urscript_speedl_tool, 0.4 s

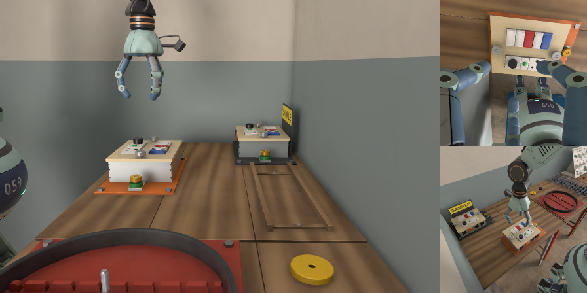R -188 72 848, 0 100 0, -42 0 -91, 74, tips 0 -45 147, 39 22 147, -39 22 147. Base. Camera 271, 0 24 97, 100 0 0

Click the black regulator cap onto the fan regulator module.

halt
